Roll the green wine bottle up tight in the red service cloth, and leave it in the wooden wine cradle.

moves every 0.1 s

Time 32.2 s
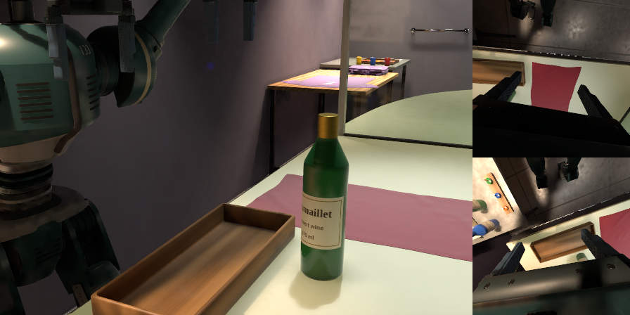C516 R449521435499600500556501583110e405500384 L498513502499600500556501583110e479471573

hold
R500497500 L500497500
R500490500e500491500 L500490500e500491500
R500482500e500482500 L500482500e500482500
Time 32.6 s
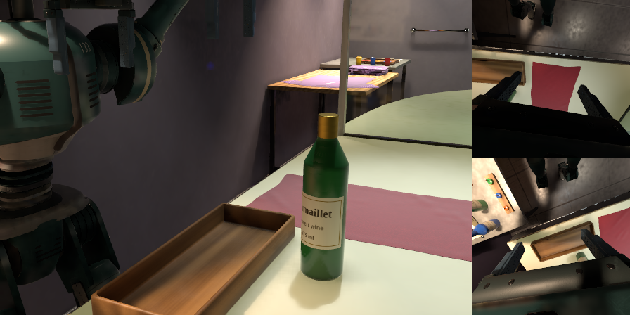C516 R449518435499600500556501583110e405498385 L498509502499600500556501583110e479469573

R500477500e500477500 L500477500e500477500
R500476500e500477501 L500476500e499477499
R500477500e500478501 L500477500e499479499
R500482500e500481500 L500482500e501481500
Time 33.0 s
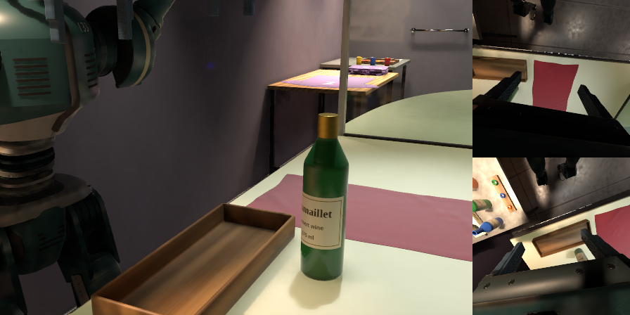C516 R449508435499600500556501583110e405488385 L498499502499600500556501583110e479460572

R500490500e500487498 L500490500e502486501
R500498500 L500498500
hold
hold
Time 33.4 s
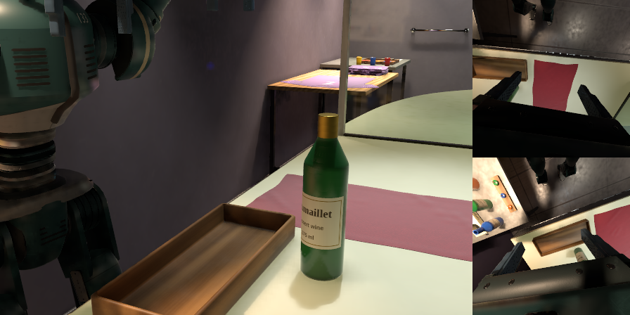C516 R449507435499600500556501583110e405485384 L498498502499600500556501583110e479456573

hold
hold
L501500501
L503500504500498500500
L506501509499496500500
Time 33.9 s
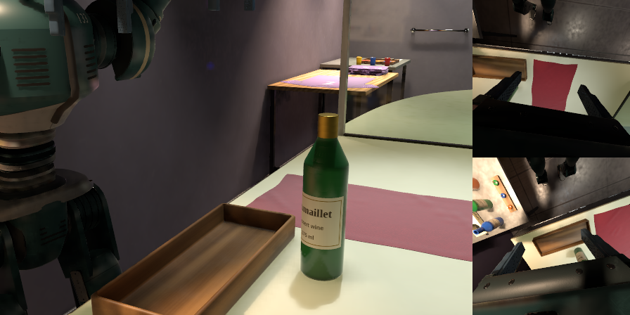C516 R449507435499600500556501583110e405485384 L499498503499600499554501584110e479456573

L509502515499494499500
L512504521499491499500e495507518
L514506526499489500500e494509521
L515509530498487500500e495514525
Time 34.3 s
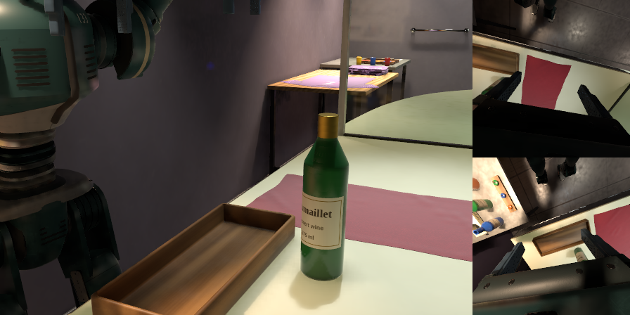C516 R449507435499600500556501583110e405485384 L504500512500600497542503591110e478460581

L516512534498486500500e495518528
L515516536497485502500e495523530
L513522537497485503500e496528530
L511528535497485504500e497532530
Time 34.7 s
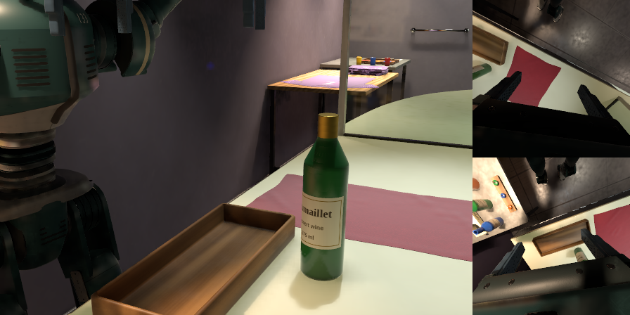C516 R449507435499600500556501583110e405485384 L510509528498600492521508597110e476470594

L508533531497486505500e499537527
L504538526497487506500e501542524
L501542518497489507500e504545519
L497545509497492508500e507547514
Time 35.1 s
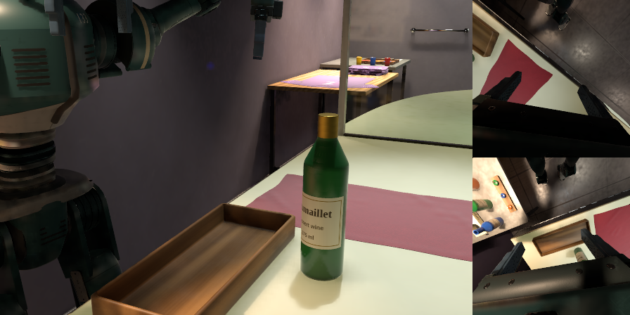C516 R449507435499600500556501583110e405485384 L511526537489598486502514599110e476488605

L493547499498495509500e512550507
L489547489498498508500e515550500
L486545480498501507500e517548494
Re500500500 L482540472499504506500e520546486
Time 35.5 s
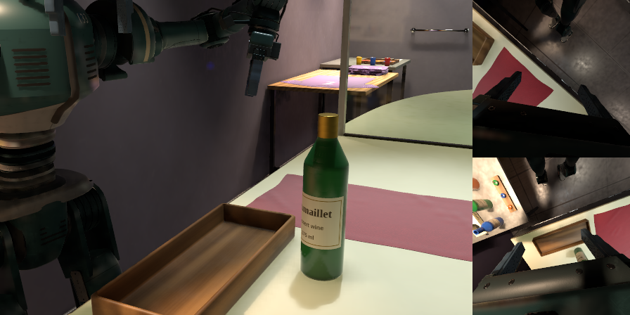C516 R449507435499600500556501583110e405485384 L506546531478596483499517598110e482510605

L479536466500506505500e523544480
L477530460500508502500e525539473
L474526459500510501500e525532467
L473520460501512499500e525526464
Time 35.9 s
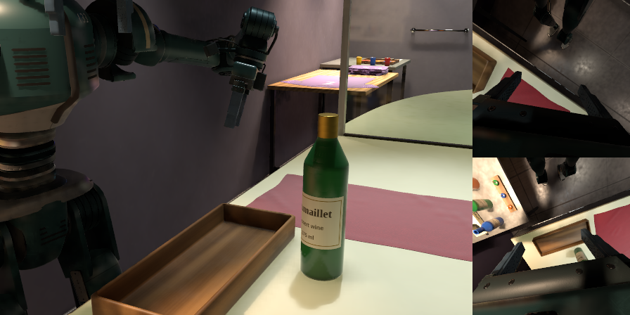C516 R449507435499600500556501583110e405485384 L495559513473595487512517598110e493527593

L472515462501513497500e525517459
L472511465501513495500e523511458
L473509469501513494500e520507459
L474507473501513493500e517503460
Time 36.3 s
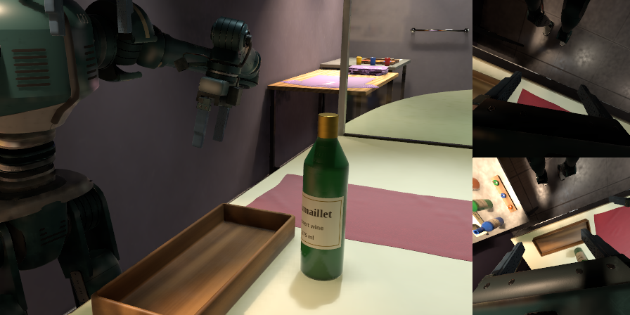C516 R449507435499600500556501583110e405485385 L483563499479598494533512594110e503533575

L477505477501512492500e515498461
L479504481501511492500e513494464
L482503485501510492500e511492469
L485502489501509493500e508492473
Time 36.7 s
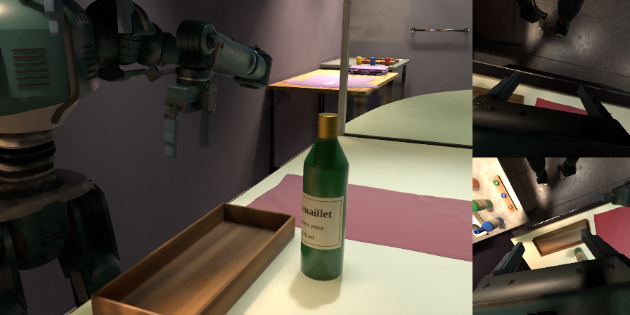C516 R449507435499600500556501583110e405485384 L474565491492600499549505587110e509531560

L488502492501507493500e506493477
L491502494501505494500e505493482
L494501496500504496500
L496500497500503498500
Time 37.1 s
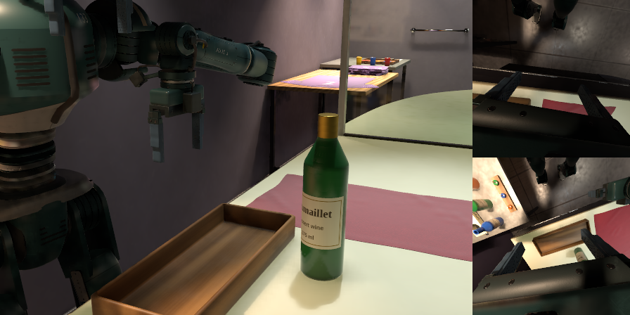C516 R449507435499600500556501583110e405485384 L471566489499600500555500583110e511529551

hold
hold
hold
B501501500
B502504501
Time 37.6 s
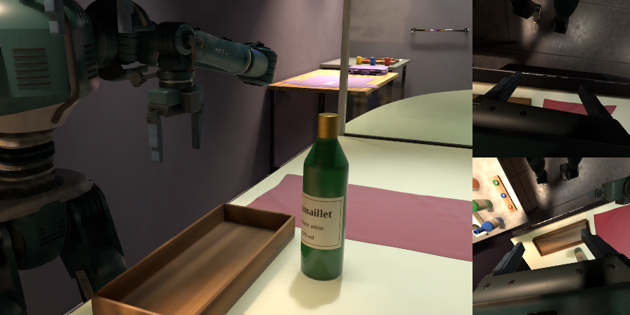C516 R449507435499600500556501583110e405485384 L471565489500600500556500583110e512529550

B504509502
B506514504
L501501501 B509519505
B511523506
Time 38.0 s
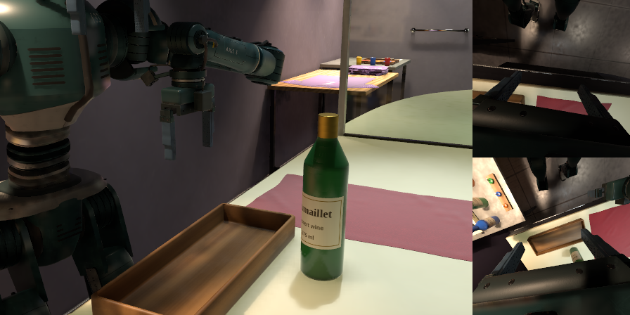C516 R456507440499600500555501584110e412485388 L477566493500600500555500584110e516529555

B512526507
B513529508
B515532508
B516534509
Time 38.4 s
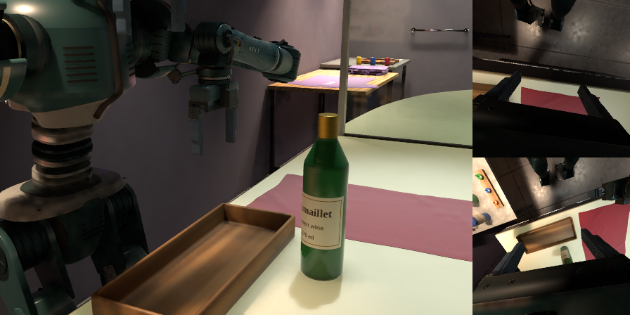C516 R470507449499600500553501585110e426485395 L490566503500600500553500585110e527529565

B517536509
B517537510
B517537510
B517537510
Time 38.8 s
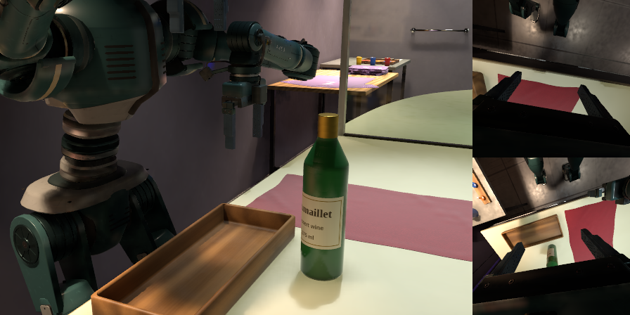C516 R487507460499600500550501586110e444485406 L505566515500600500550500586110e540529578

B517536509
B517535509
B516533509
B514530508
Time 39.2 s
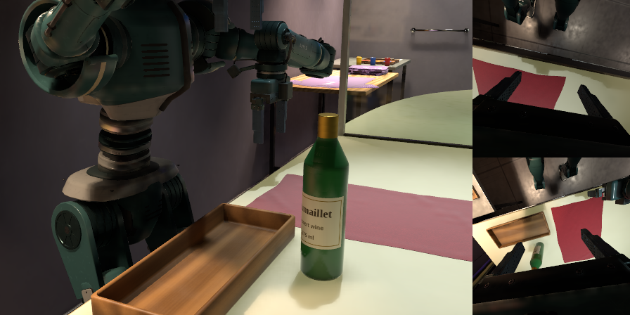C516 R502507471499600500548501588110e462485416 L519566527500600500548500588110e552529590

B512527507
B511523506
B509519505
B507515504
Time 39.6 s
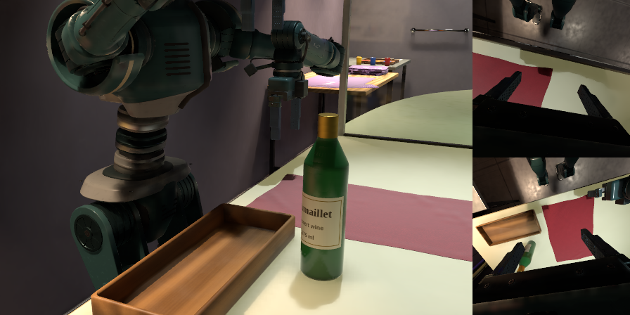C516 R512507479499600500546501589110e473485423 L528566534500600500546500589110e561529599

B505511503
B503506501
hold
hold
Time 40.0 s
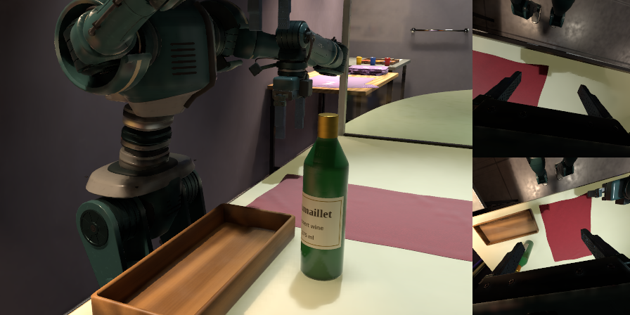C516 R514507480499600500546501589110e477485425 L529566536500600500546500589110e563529602

hold
hold
hold
R499503493503504500500e488500492 L500500500500500500496
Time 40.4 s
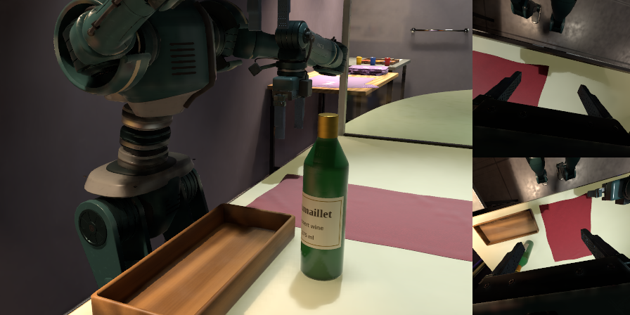C516 R514507480499600500546500589110e476485425 L529566536500600500546500589110e563529602

R497506483508509501500e474501484 L500500500500500500492e501493501
R495510471514516501500e456506475 Le501490503
R494514461518522501500e444512471 L500500499500500500494
R493516455521525501500e442522473
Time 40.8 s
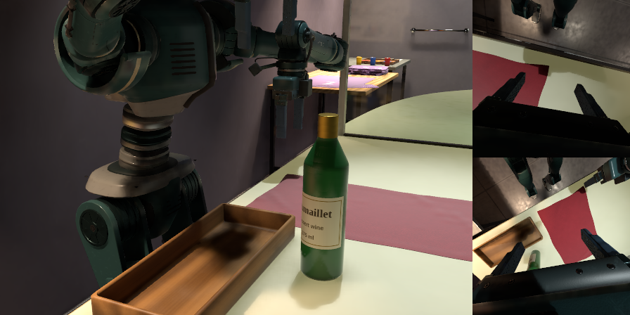C516 R512512467500597522568483571110e459488415 L529566536500600500546500589096e563526602

R494516454522526502500e446528479 L499500500500500500494
R495516453522527502500
R495515453521526502500 L500500501500500500492
R495515453521526502500
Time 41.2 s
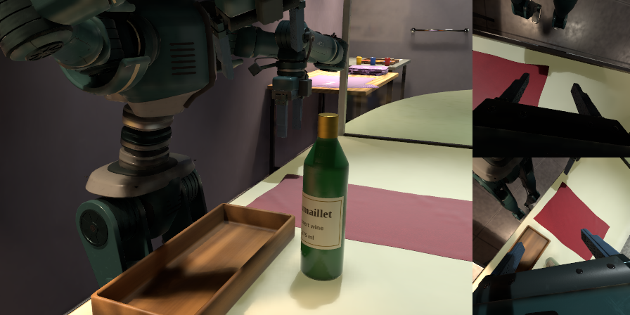C516 R509519446513585551590469530110e437501408 L529566536500600500546500589082e563526602

R495514453521526502500 L500500500500500500492
R496514451521526502500
R496515451521526501500 L500500500500500500493
R496515451521526501500
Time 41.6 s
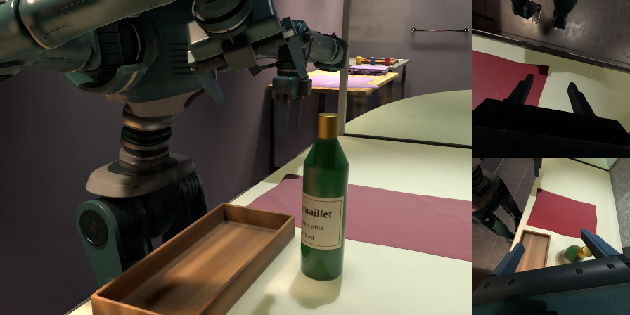C516 R508525425534566567593469483110e421509409 L529566536500600499546501589067e563526603

R497515451521526502500 L500500500500499500494
R499518453521526502500
R502524457521526502500 L501500500501500500494
R507536471519524502500
